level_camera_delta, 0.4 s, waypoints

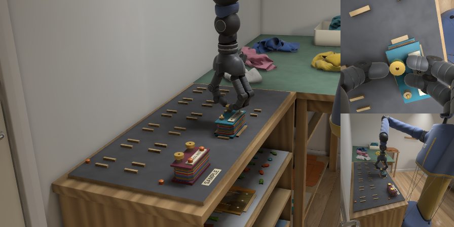R 154 539 1444, 1 100 0, 66 0 -75, 24, tips 0 -24 159, 15 22 160, -15 22 160. Base. Camera 617, -2 36 93, 100 6 0

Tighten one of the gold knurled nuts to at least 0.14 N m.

R501500501500500500491t500505500i500495500m500495500 B500500500
